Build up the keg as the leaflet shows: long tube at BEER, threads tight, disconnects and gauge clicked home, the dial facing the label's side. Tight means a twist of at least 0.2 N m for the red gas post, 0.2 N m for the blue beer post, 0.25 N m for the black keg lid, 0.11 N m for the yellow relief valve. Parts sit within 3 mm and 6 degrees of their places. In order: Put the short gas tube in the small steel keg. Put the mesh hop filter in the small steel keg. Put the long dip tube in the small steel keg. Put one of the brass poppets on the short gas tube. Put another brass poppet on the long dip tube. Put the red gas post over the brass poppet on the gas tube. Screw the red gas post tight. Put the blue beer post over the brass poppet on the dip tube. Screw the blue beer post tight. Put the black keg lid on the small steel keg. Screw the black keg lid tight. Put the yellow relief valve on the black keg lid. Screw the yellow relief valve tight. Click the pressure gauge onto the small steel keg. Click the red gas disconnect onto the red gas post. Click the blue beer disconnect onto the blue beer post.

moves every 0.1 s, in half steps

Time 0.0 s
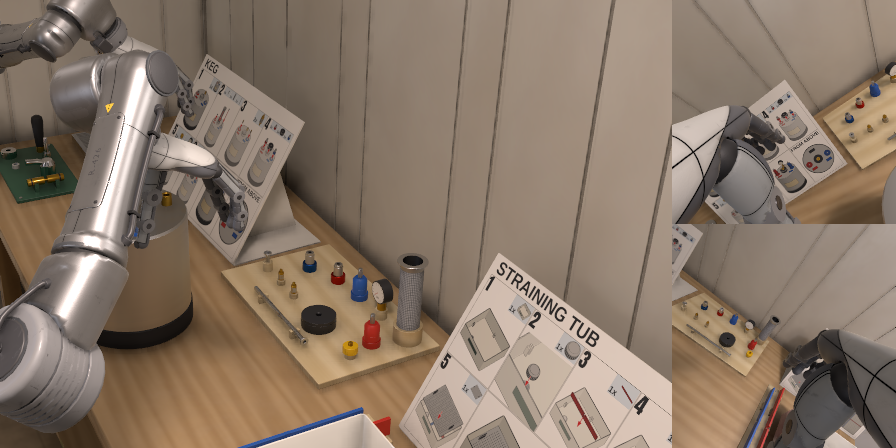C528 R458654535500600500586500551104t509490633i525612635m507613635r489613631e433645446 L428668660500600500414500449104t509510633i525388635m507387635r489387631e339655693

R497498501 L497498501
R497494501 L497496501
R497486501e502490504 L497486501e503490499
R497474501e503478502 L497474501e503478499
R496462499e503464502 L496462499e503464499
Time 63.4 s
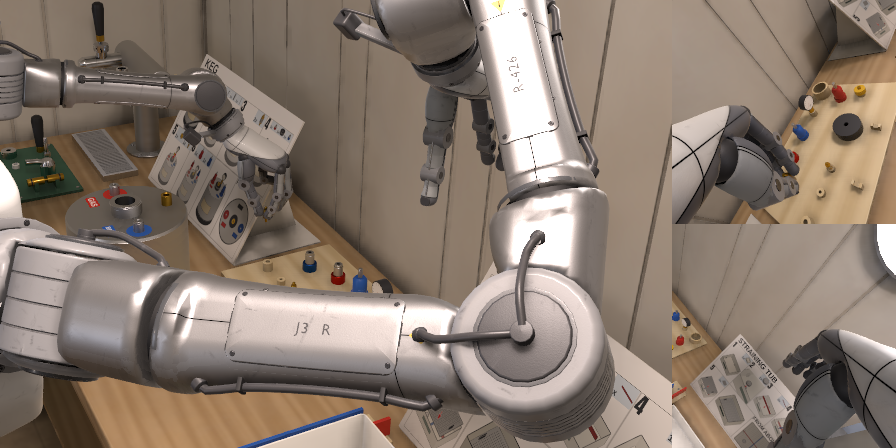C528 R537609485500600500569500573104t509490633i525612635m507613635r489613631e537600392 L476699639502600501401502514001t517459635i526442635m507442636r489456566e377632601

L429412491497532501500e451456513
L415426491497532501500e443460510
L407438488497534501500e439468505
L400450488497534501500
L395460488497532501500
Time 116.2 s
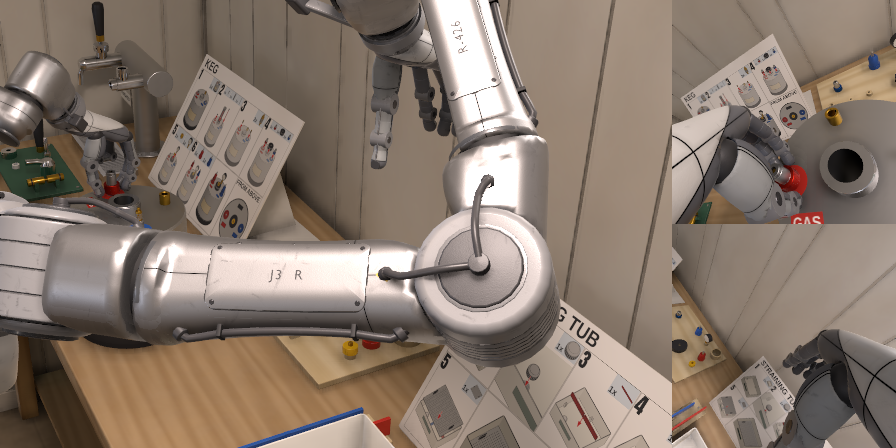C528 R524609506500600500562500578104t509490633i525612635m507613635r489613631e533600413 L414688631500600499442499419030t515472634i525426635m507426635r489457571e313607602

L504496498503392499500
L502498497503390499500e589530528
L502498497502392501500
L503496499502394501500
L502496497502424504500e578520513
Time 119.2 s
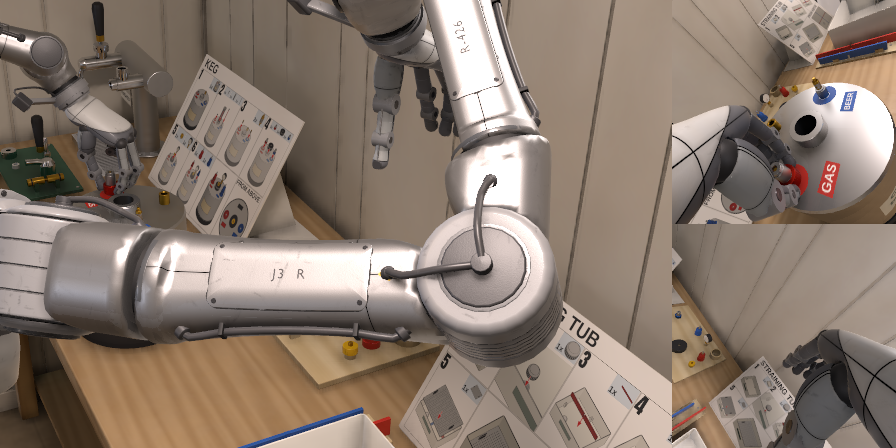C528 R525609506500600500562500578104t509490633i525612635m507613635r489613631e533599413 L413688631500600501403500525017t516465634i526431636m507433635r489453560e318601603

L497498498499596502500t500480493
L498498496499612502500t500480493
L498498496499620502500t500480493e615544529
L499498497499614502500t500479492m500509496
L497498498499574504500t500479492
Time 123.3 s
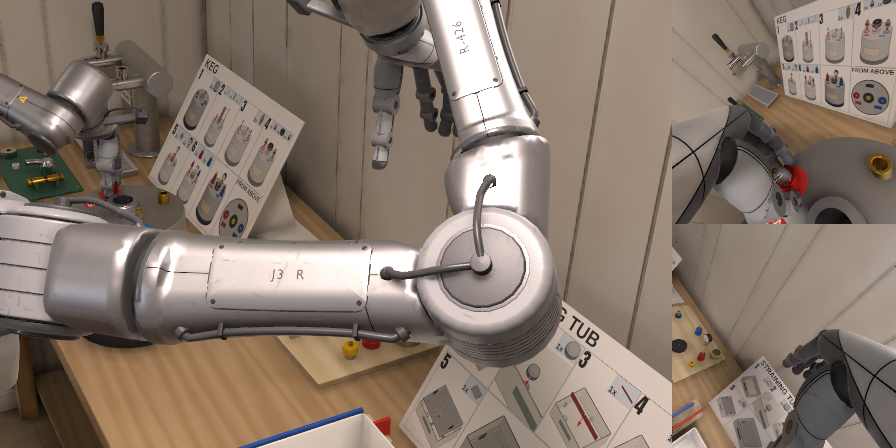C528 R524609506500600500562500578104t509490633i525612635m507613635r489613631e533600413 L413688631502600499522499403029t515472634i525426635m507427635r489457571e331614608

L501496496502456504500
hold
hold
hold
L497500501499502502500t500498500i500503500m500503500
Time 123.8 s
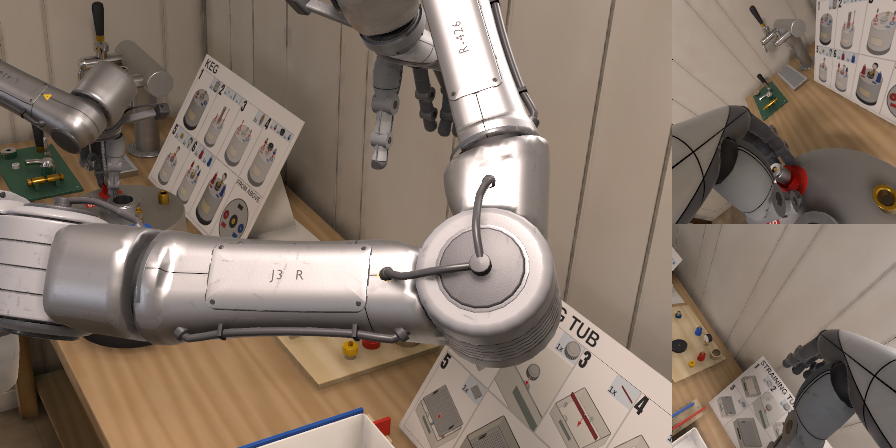C528 R524609505500600500562500578104t509490633i525612635m507613635r489613631e533599413 L413687631500600500541500409029t515472634i525426635m507427635r489457571e337615609

L496500499t501495500i500507500m500506500
L496500499500502500500t501492500i500510500m500504500
L496498499500504500500t500497501i500505500m500504501
L497498498500506500500t500501500i500501500m500500501
L497500498500510500500t500492497i499504498m500504498r500500499
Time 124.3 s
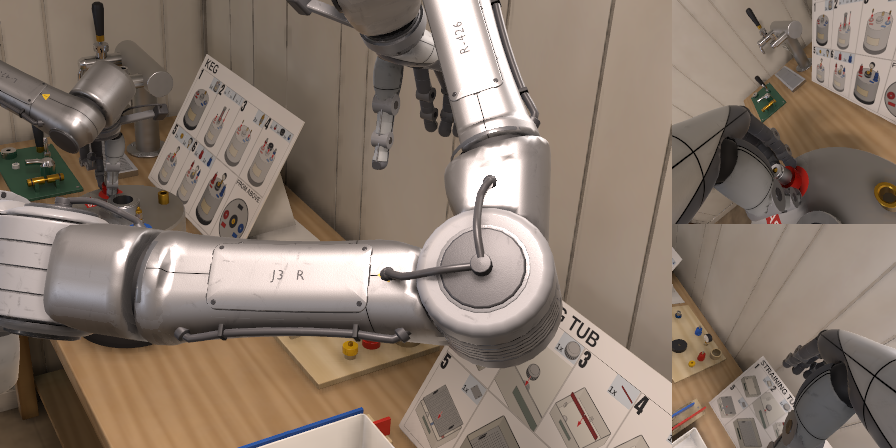C528 R524609505500600500562500578104t509490633i525612635m507613635r489613631e533599413 L413687631500600500538500407021t515469635i526432636m507432636r489457571e336615609

L497500498500528500500t502483494i499509497m500508496r500500497
L498498499500552500500t502477492i498513496m499510495
L496498499498582499500t502480494i498511497m499508497r500500497e432480483
L496498499498606499500t502479493i498512496m499509496r500500497
L494498498499618497500t502479493m500508497r500500497e407470469
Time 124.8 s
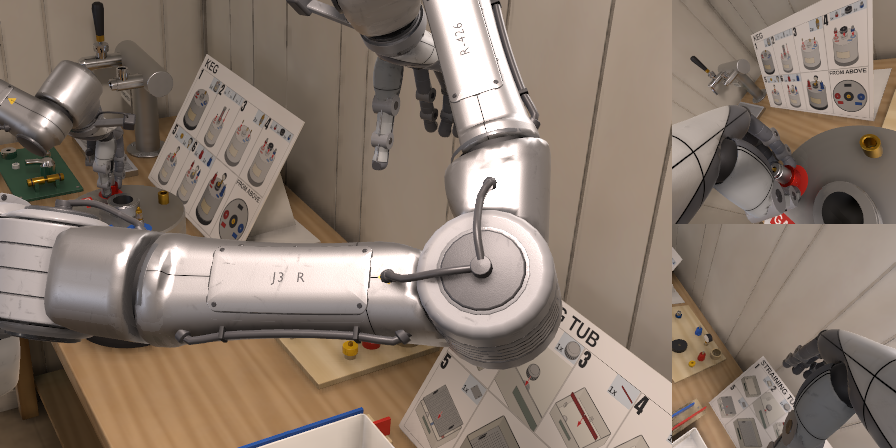C528 R524609505500600500562500578104t509490633i525612635m507613635r489613631e533600414 L413688631499600499483499402018t516467633i525433636m506434634r489456567e322611606

L495498497499620497500t502479493r500500497
L495498497499614497500t501479493r500499497
L495498497499604497500t501480493r500499497e474456485
L497498498498588496500t501480493r500499497
L497498498497570498500t501481493
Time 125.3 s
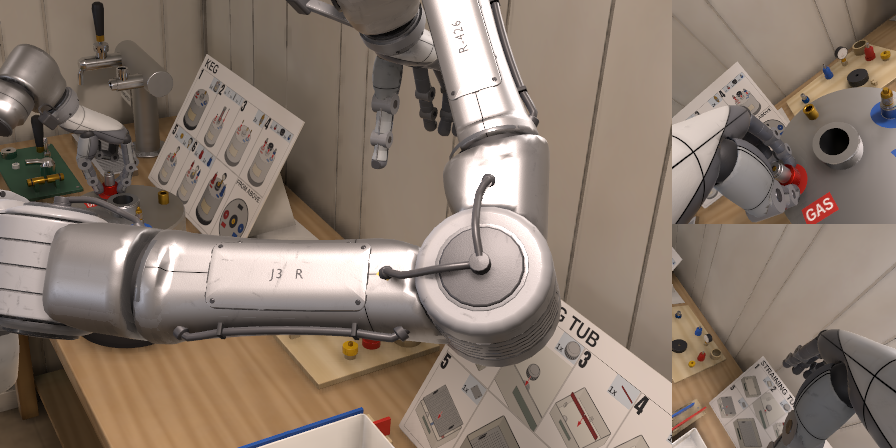C528 R524609506500600500562500578104t509490633i525612635m507613635r489613631e533599413 L413688631499600500409499458017t516465633i526432636m506432635r489455562e311601601

L497498498498558499500t501481493r500499498e539446507
L496498499500552500500t501481493m500510496
L496498499502552501500t501481493r500498499e531496511
L496498499501562503500t501481493i497514495e513548513
L496498499499574502500t501481493
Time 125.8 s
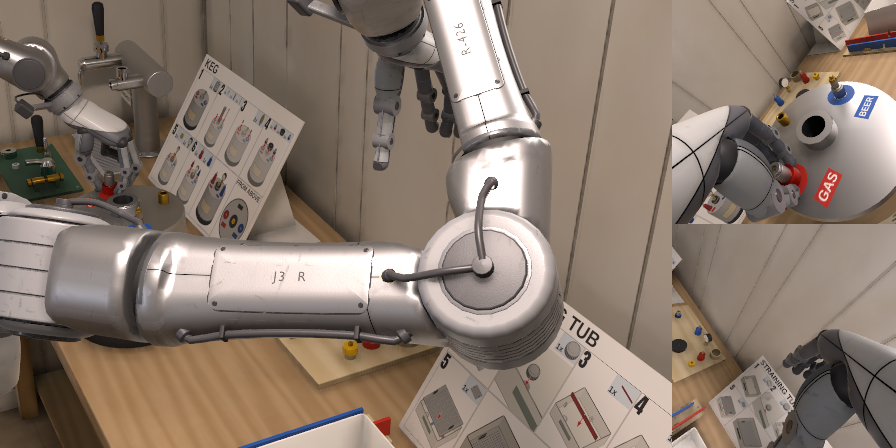C528 R525609505500600500562500578104t509490633i525612635m507613635r489613631e533600413 L413688631499600501400499509017t516465633i526431636m507432635r489453560e317597602

L496498499497582501500t501481494
L497498498497596501500t501482494
L497498498499610502500t500481493
L497498498499620502500t500481493e613548530
L497498498498616503500t500481493m500509496
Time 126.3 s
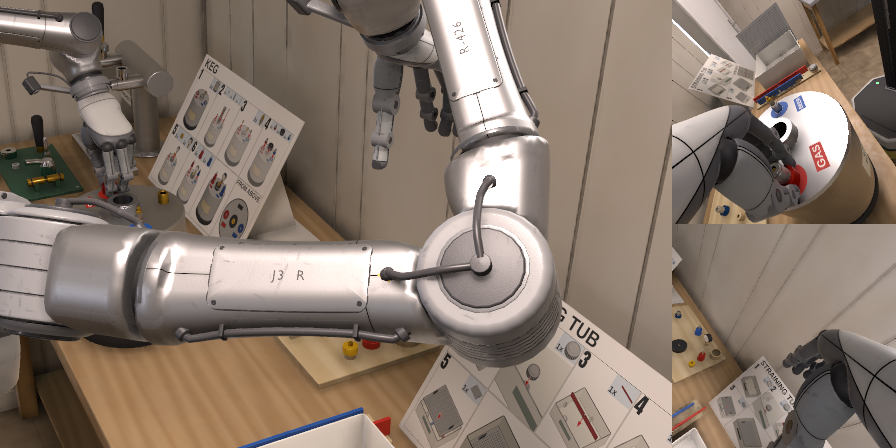C528 R525609506500600500562500578104t509490633i525612635m507613635r489613631e533600413 L413688631501600501445500584017t516466633i525432635m506432635r489453560e333611608

L497498498498578503500t500481493
Lt500480493i499513496
Lt500482494i499511496m500507497
L494496498502500501500t500481494m500508497
Lt500479493i498512496
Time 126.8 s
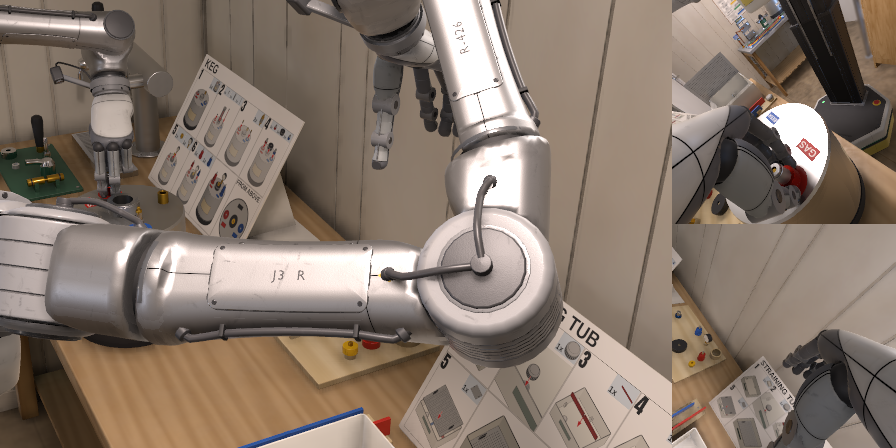C528 R524609505500600500562500578104t509490633i525612635m507613635r489613631e533599413 L413688631500600499477501597017t516466633i526433635m506433634r489453560e342613609

Lt500479493
L498498499500500500500t500479493
Lt500479493
Lt500480493
Lt500480493
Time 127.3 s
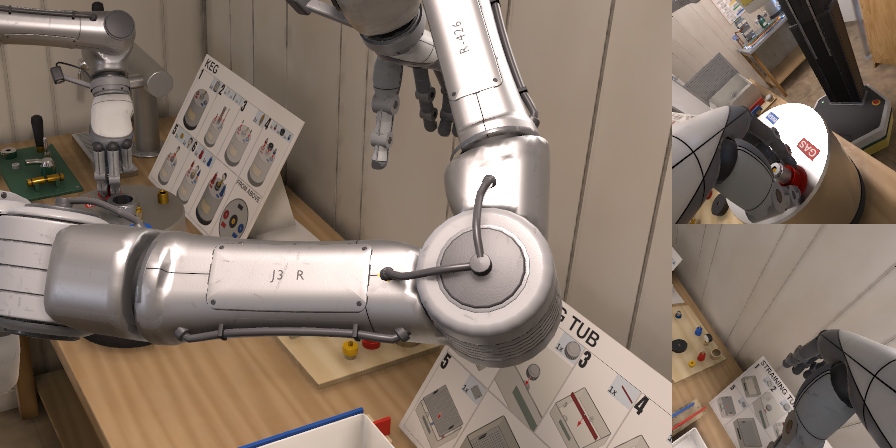C528 R524609506500600500562500578104t509490633i525612635m507613635r489613631e533600413 L413688631500600500477501597017t516466633i526433635m507433635r489453560e343614609

Lt500482494i498511497m500507497
L497498498500498500500t500492498i499505499m500503499
L494498498502496501500t500501500i500500499m499500500
L494498498502482501500i500499500m500499500
L496498499500464500500
L497498498500438500500t500501500i500499500m501499500
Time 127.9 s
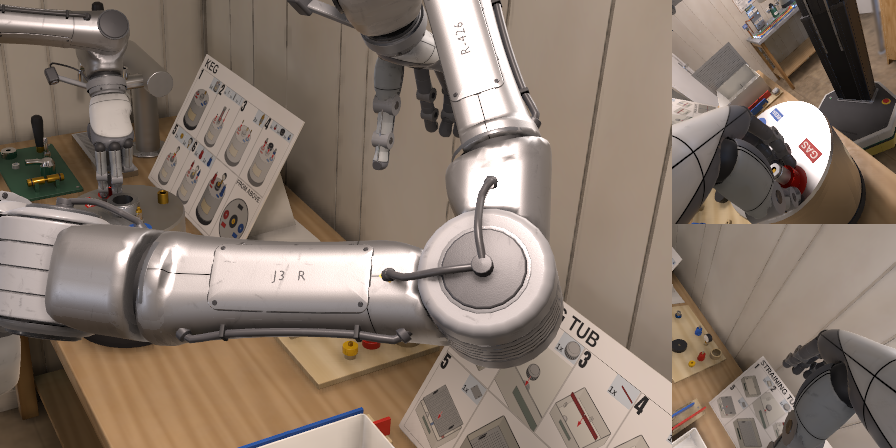C528 R525609505500600500562500578104t509490633i525612635m507613635r489613631e533600413 L413688631500600500465500594021t516468634i526431635m507431635r489453560e339613609

L497498498500412500500t500502500i500498500m500499500e427478487
L497498498501396498500t499503500i500497500m500497500
L497496498502390497500e417454476
L497498498502400497500t500501500m500498499
L499498497501418496500m500500499
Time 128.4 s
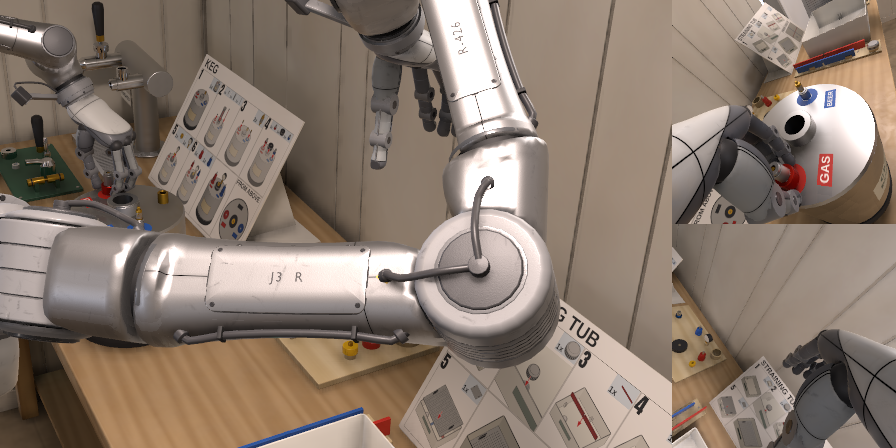C528 R524609505500600500562500578104t509490633i525612635m507613635r489613631e533600414 L412688631498600500406498534027t515471634i526428635m507427635r489453560e320603604

L501498498501428496500e476458486
L499498497501434498500i500499500r500501501
L498496496501440498500m500500501r500502504e491470492
L500498493502444497500
L500498493502446497500
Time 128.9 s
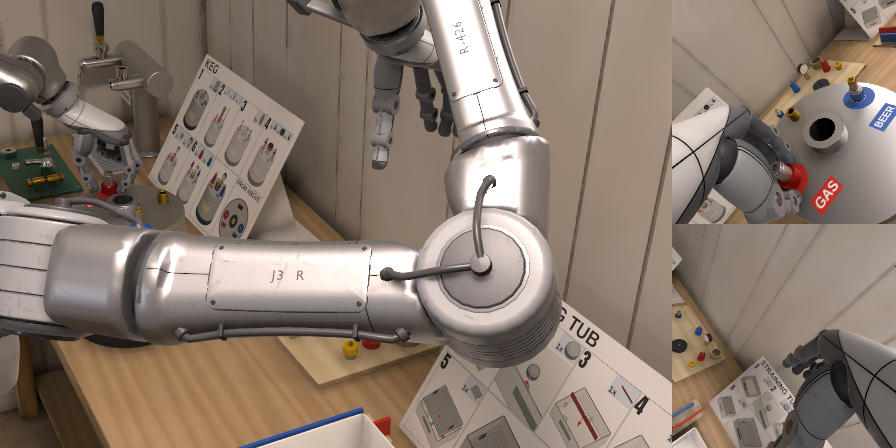C528 R525609506500600500562500578104t509490633i525612635m507613635r489613631e533600414 L412688631498600500403498477028t515471634i526427635m507428635r489455563e314596601

L500500493501434498500t500501500m500499500r500501503
L502498497501416498500r500501505
L503498499502404497500i499499500r500501505
L503498499502396497500e540538520
L503498499503392499500r500500502
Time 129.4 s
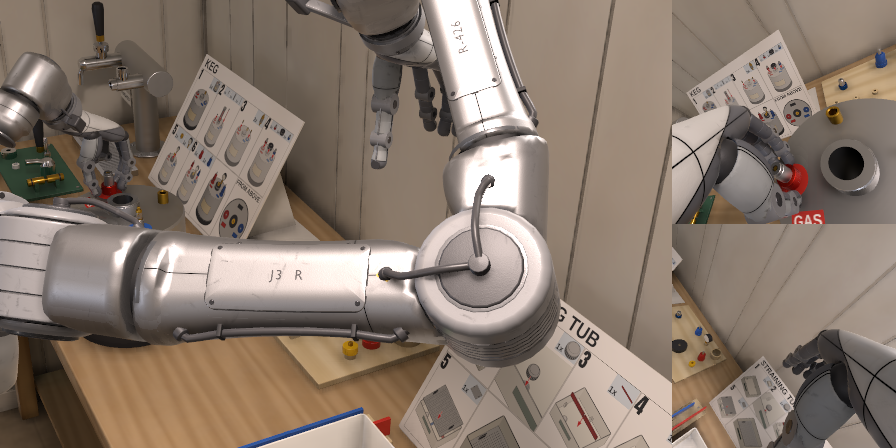C528 R524609506500600500562500578104t509490633i525612635m507613635r489613631e533600414 L412688631500600499445499416029t515472634i525427635m507427635r489456569e314607602

L504498498502392501500t500500501r500500502
L502498497502392501500e593528531
L499498497501392503500
L499496497502412504500
L501498496502454504500
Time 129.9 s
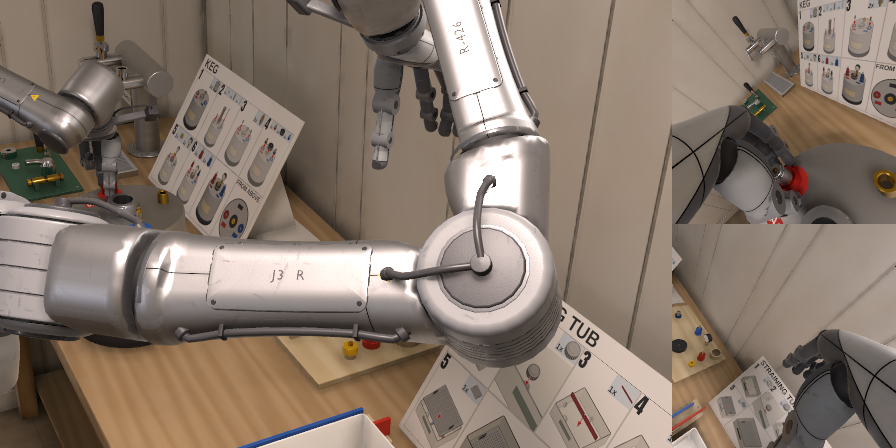C528 R525609506500600500562500578104t509490633i525612635m507613635r489613631e533600414 L413688631501600500534499406029t515472634i525426635m507427635r489456571e334614608

L499498497501486503500
hold
hold
Lt501496500i500503500m500503500
L498500499t501494500i500505500m500505500
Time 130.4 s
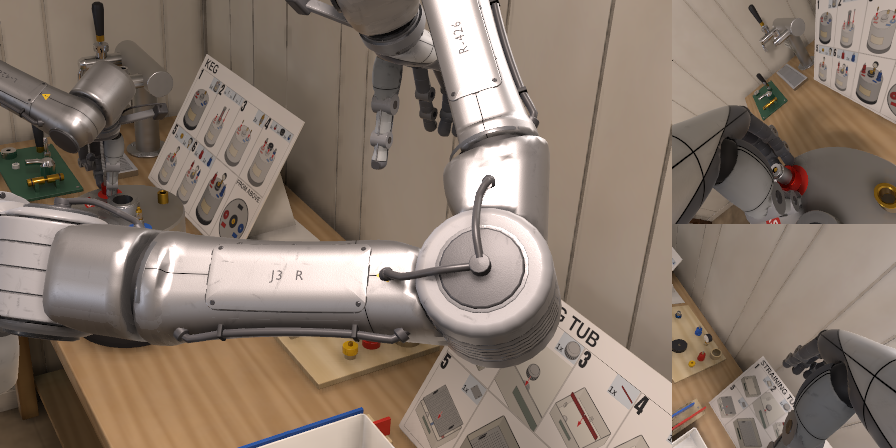C528 R524609505500600500562500578104t509490633i525612635m507613635r489613631e533600413 L413688631500600500540500408029t515472634i525426635m507427635r489456571e336615609

L497500501500502500500
L496500499500504500500t501495500i500505500m500505500
L496498499500506500500t500500499i500505500m500505500
L497498498500512500500t501494498i500502499m500502499
L497500498500528500500t502484495i499506498m500505497r500500498e481492497
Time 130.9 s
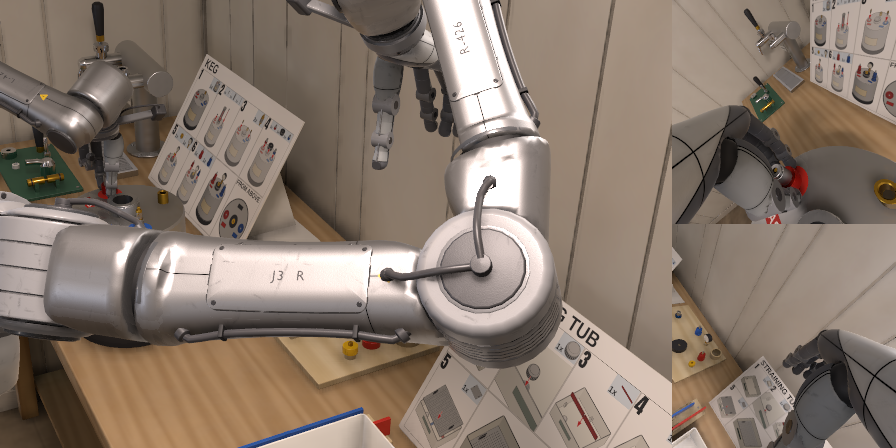C528 R525609505500600500562500578104t509490633i525612635m507613635r489613631e533600413 L413688631500600500535500406020t515469634i526432636m507433636r489456571e335614608

L497500498500550500500t503475492i499509496m499508495r500500497
L497498498500580500500t503474491i498511496m499509496r500500497
L496498499498606499500t502476491r500500497e410476476
L496498499499620497500t502477492r500500497
L496498499499622497500t502477492m500510496r500500497e419464470
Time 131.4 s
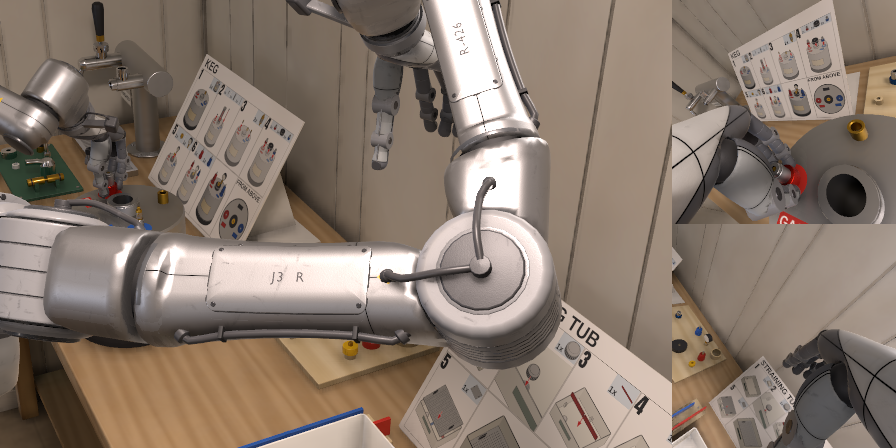C528 R524609505500600500562500578104t509490633i525612635m507613635r489613631e533600414 L413688631498600499472499404017t516465634i525432635m506433634r489456567e318609604

L496498499499612497500t502477492r500500497
L496498499499604497500t502478492r500499497
L496498499499590497500t502478492i499512496r500499497
L497498498499570497500t501478492r500499497e523446501
L497498498498554499500t501478492r500499498
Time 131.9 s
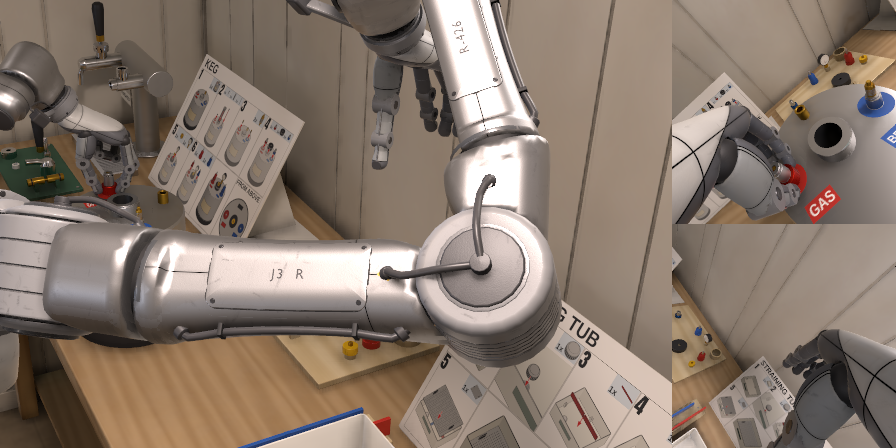C528 R524609506500600500562500578104t509490633i525612635m507613635r489613631e533600413 L412688631499600500405499469017t516465634i526432635m506432635r489455562e312598601

L497498501498548499500t501478492
L497498501500550500500t501479492r499498499e534488511
L497498501502558501500t501478492e511540512
L496498499499572502500t501479493i497513496
L496498499497580501500t501478493
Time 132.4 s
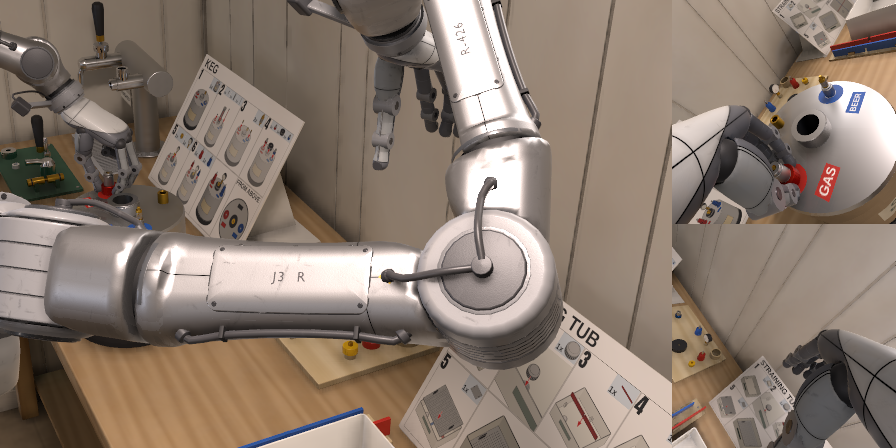C528 R525609505500600500562500578104t509490633i525612635m507613635r489613631e533600413 L412688631500600501401499512017t516464634i526431635m506432635r489453560e318599603

L497498498497592501500t501479493
L498498499499608502500t501479493
L497498498499620502500t501479492
L497498498499620502500t500479492e616538520
L497498498499588502500t500479492
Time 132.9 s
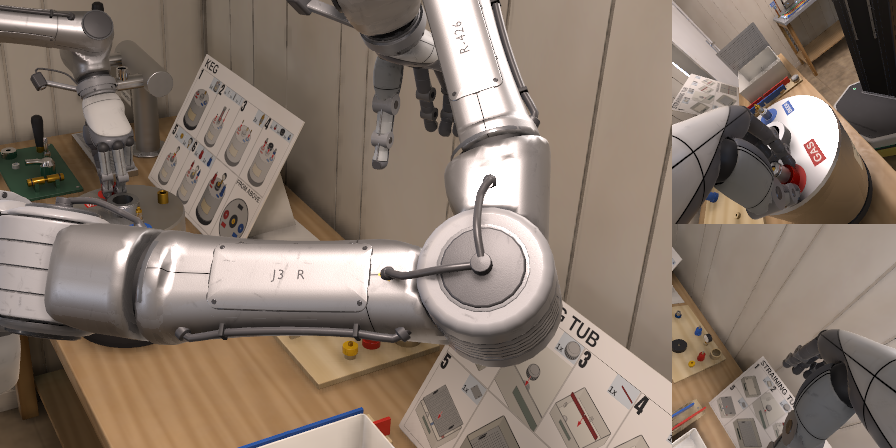C528 R525609506500600500562500578104t509490633i525612635m507613635r489613631e533600413 L412688632501600500450500587017t516465634i525431635m506432635r488453560e337611609

L497498498499540504500t500479492
Lt500478492m501509496
L491496496501502503500t500478492
Lt500478492
Lt500478492
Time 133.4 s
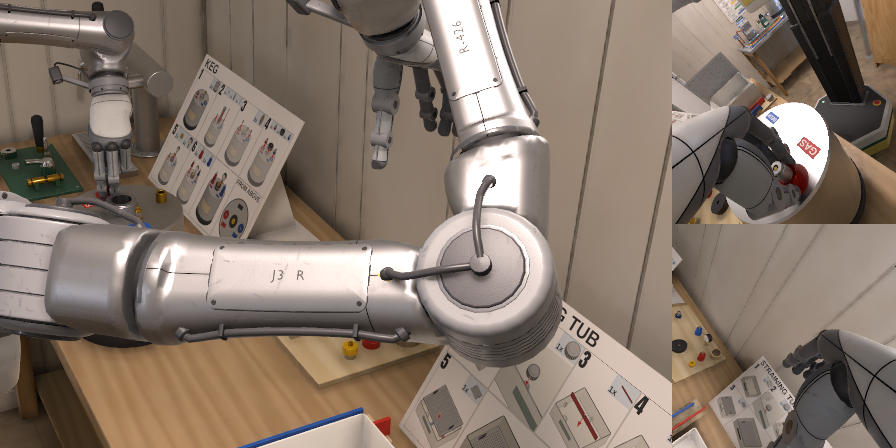C528 R524609506500600500562500578104t509490633i525612635m507613635r489613631e533600413 L412688631500600499477501597017t516465634i525431635m506434634r488453560e342612609

Lt500485495i499509497m500505498
L497496498502498501500t500497499i500502499m500501499
L497498498502492501500t500501500i500499500m500499500
L497498498502474501500
L497498498500452500500t500501500i500499500m500499500
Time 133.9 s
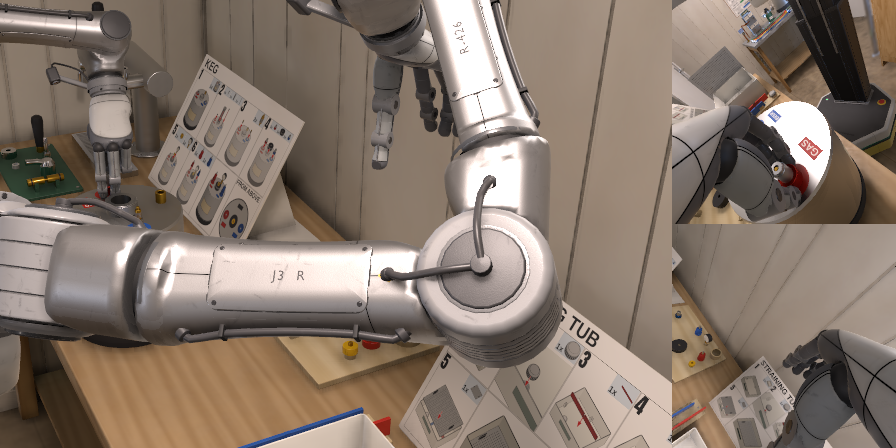C528 R525609505500600500562500578104t509490633i525612635m507613635r489613631e533600413 L412688631499600500469500595020t516468634i525430635m506433634r488453560e340612609

L497498498500418500500m500499500e433478489
L497498498501392498500t500502500i500496500m500496500
L495498497501382498500t500503499m500496500
L495498497501394498500e426458474
L499496497501436496500t500502500
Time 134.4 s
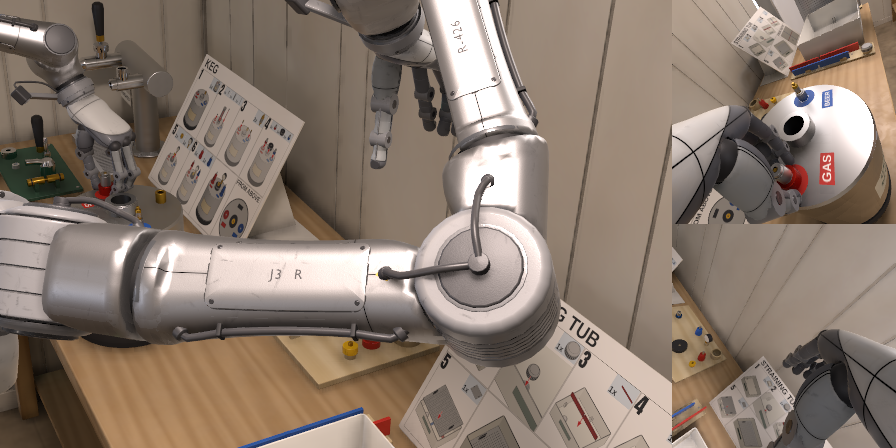C528 R524608505500600500562500578104t509490633i525612635m507613635r489613631e533600413 L412688631498600500407498537027t515471634i525426635m506429634r488453560e320603604

L502496497501476496500m500499500
Li500501500m500498500r500502505
Lm500498501r500501505
L497498498t500498500i500502500m500501501r501503510
L495498497t501495500i500505500m500505501
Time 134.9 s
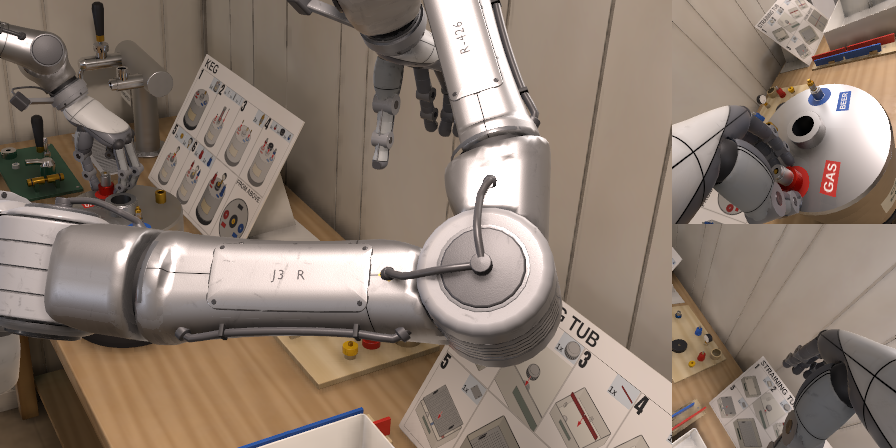C528 R525609506500600500562500578104t509490633i525612635m507613635r489613631e533600413 L412688631500600500404500527029t515472634i525427635m506427635r489455566e318602603

L494498498t501492500i500508500m500509500
Lt501496500i500505500m500505500
L498498499t500501500i500501500m500501499
L497498498500502500500t501485495i499507497m500508496r500500499
L497498498t503471489i498514495m500514493r500500497
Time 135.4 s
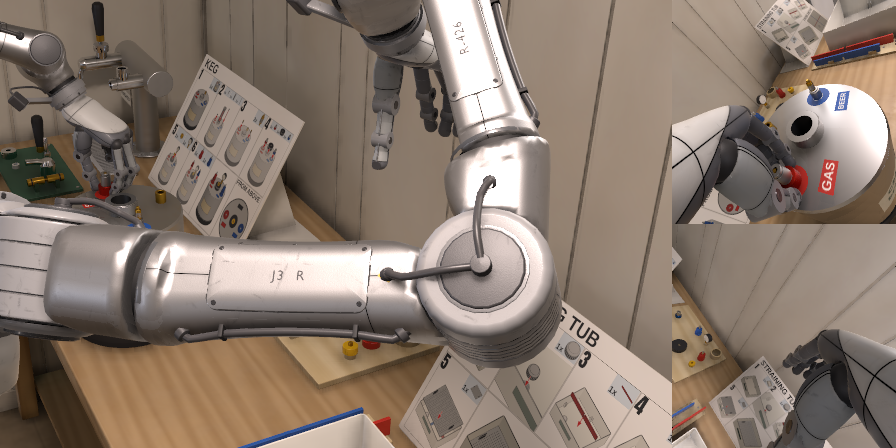C528 R525609506500600500562500578104t509490633i525612635m507613635r489613631e533600413 L412688631500600500404500527021t515469634i526431636m506432636r489457571e317602603

L498498499500504500500t505462483i497519493m499519491
L499498497500510500500t504464484r500500497
L499498497500522500500t504464484m499519491r500500497
L499498497500532500500t504465484i497519493r500500497
L498498499500538500500t504465484m500517492r500500497
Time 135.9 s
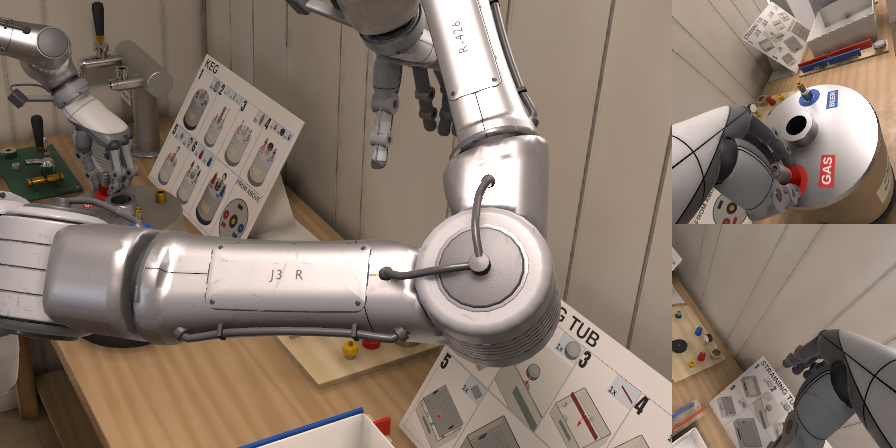C528 R524609506500600500562500578104t509490633i525612635m507613635r489613631e533600413 L411688631500600500409500541016t516465634i525432635m506434635r489456566e320604604

L498498499500538500500t504465484r500499497e533518512
L499498497500530500500t504465484r500499497
L499498497500522500500t503466484i497520492r500499497
L499498497500514500500t503465484r500499498
L499498497502508501500t503466484
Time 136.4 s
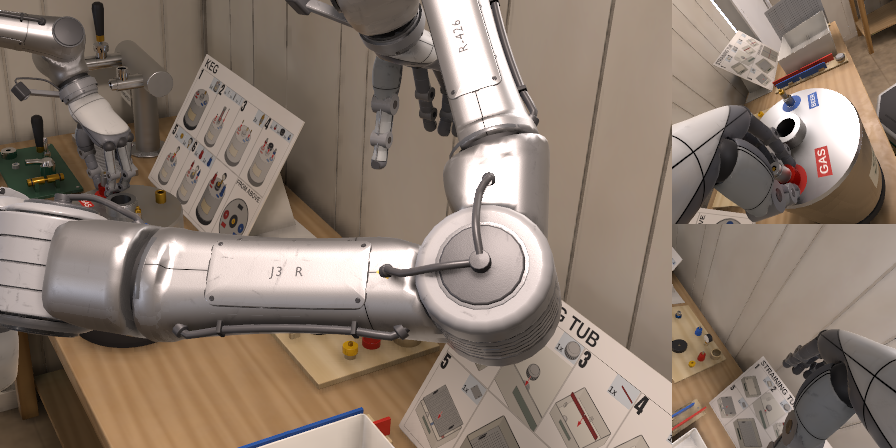C528 R524609506500600500562500578104t509490633i525612635m507613635r489613631e533599413 L411688631500600500421501561015t516465633i525432635m504435635r489455561e324607606

Lt503466484r499498499
Lt503466484
Lt503466484
Lt502466484
Lt501475491i498515495m501512495
Lt500493498i500504499m501504499
Lt500501500i500499500m500499500
hold
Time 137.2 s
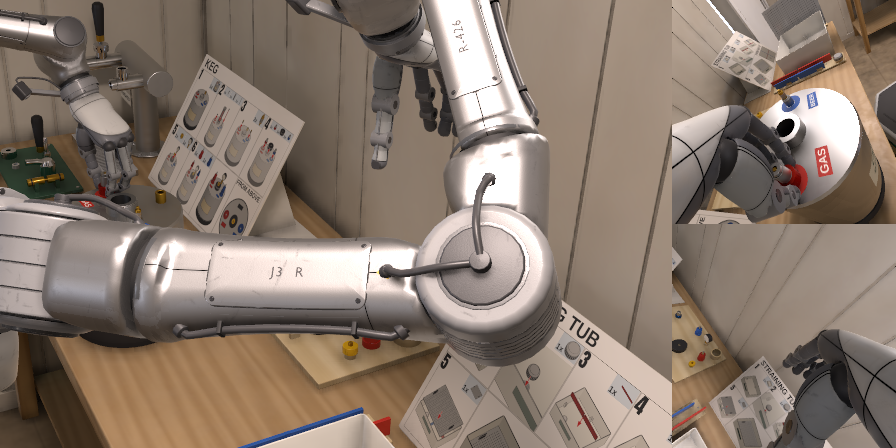C528 R524609506500600500562500578104t509490633i525612635m507613635r489613631e533599413 L411688631500600500421500562019t516467634i525430636m504434635r488453560e324607606

Li500499500m500499500
Lt500500499m500499500
Lt500502500i500497500m500496500
Lt499505500i500495500m501493500r500502504
Li500496500m502493500r500501505
Li500499500m502496500r500501506
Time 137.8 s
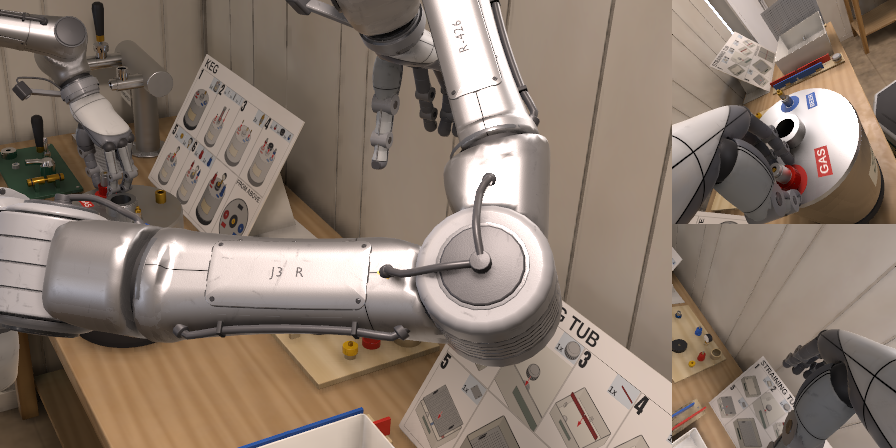C528 R524609506500600500562500578104t509490633i525612635m507613635r489613631e533599413 L411688631500600500422500562029t515472634i525426636m505427635r489455563e325607606

Lt500501501r501501506
Lr501501505
Lr501502504
Lr500501502
Lm501500500
L498496499t500502500i501498500m501498500
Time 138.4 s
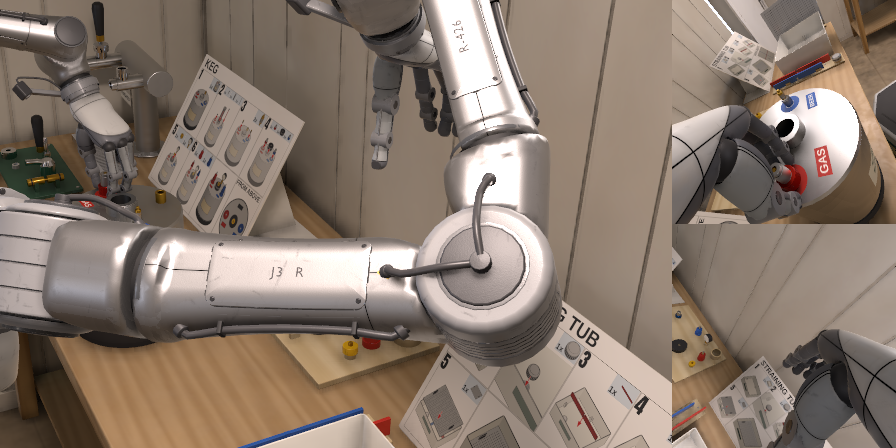C528 R524609506500600500562500578104t509490633i525612635m507613635r489613631e533599413 L411688631500600500422500562031t515473635i525426636m506426635r489457571e325607606

L498492499t499505500i501495500m500495500
L498486499t499508500i500491500m500492500
L499476497t499509499i500491500m500491500
L499464497
L499452497i500497500e503480499
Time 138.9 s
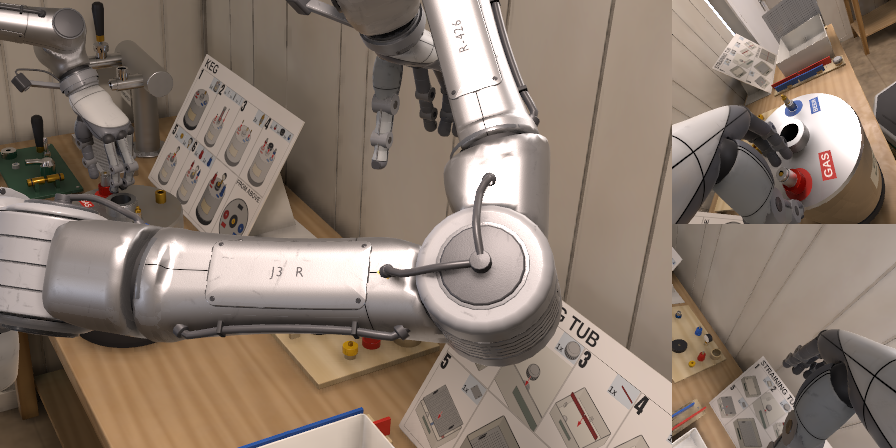C528 R524609506500600500562500578104t509490633i525612635m507613635r489613631e533599413 L411683631500600500422500562050t513482634i526416636m507416635r489457571e324605606

L498448499t500501500e504474498
L498454499
L499466497
L499482497
L497494498
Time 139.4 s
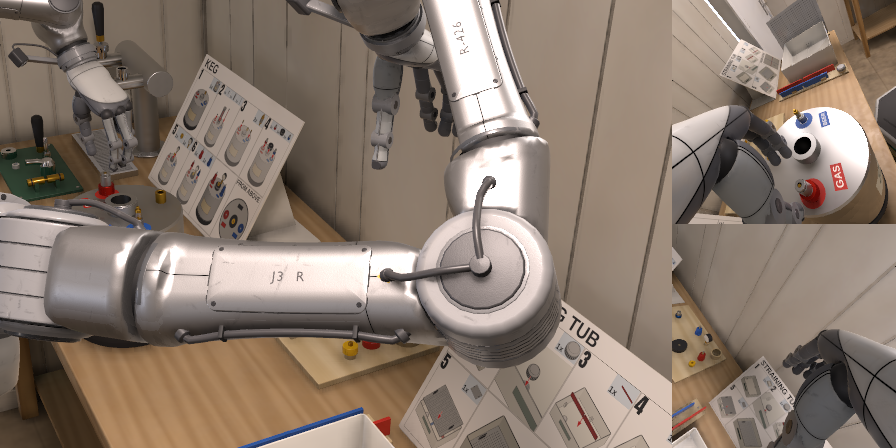C528 R524609506500600500562500578104t509490633i525612635m507613635r489613631e533600414 L412674631500600501422500562052t513483634i526415636m507415635r489457571e323600605

hold
hold
B500500498
B504501488
B509504470
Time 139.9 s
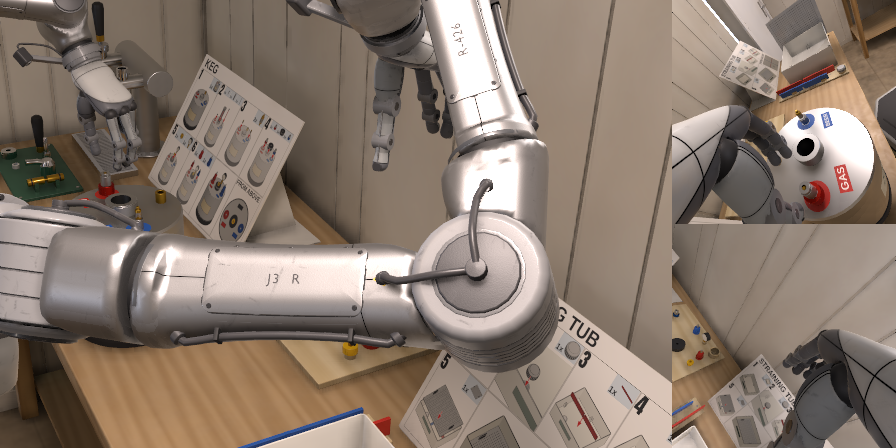C528 R525608503500600500564500577104t509490633i525612635m507613635r489613631e533600412 L415674631500600501423500564052t513483634i526415636m507415635r489457571e325600606

B514506453
B517506444
B517505444
B514505453
L496494495500500500500 B509504469
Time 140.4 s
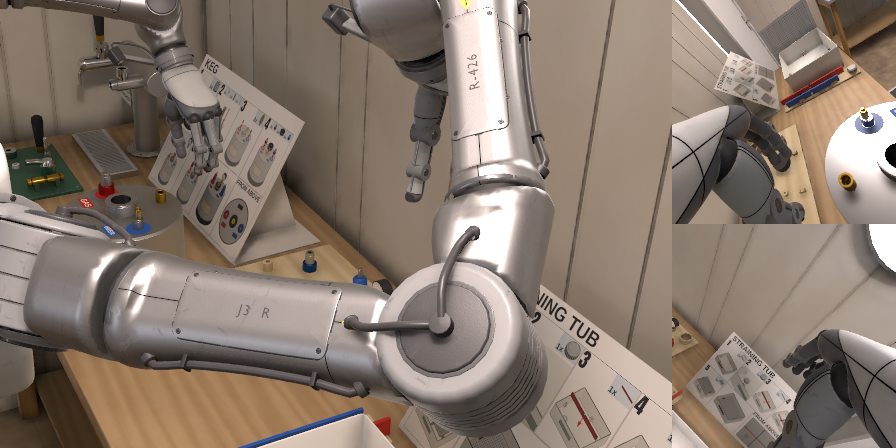C528 R535609485499600500577500564104t509490633i525612635m507613635r489613631e525600394 L450674630500600500436500577052t513483634i526415636m507415635r489457571e355600622

hold
hold
hold
hold
hold
